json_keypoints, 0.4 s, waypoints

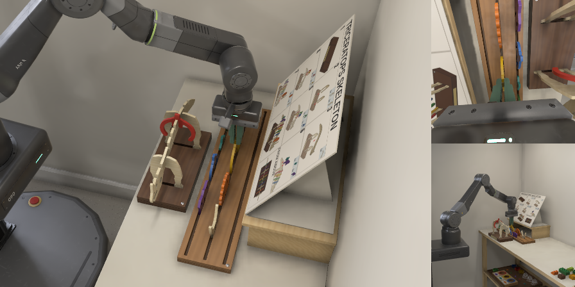R 664 214 104, 1 0 -100, -100 -7 -1, 5. Camera 880 -601 1072, -20 62 -76, 95 32 0
{"arm": {"points": [663.2, 214.5, 223.7, 676.6, 215.2, 103.8, 651.7, 213.5, 103.6]}}

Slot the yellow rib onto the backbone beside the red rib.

{"arm": {"points": [647.5, 207.8, 310.6, 656.9, 210.7, 190.5, 637.6, 205.5, 190.6]}}
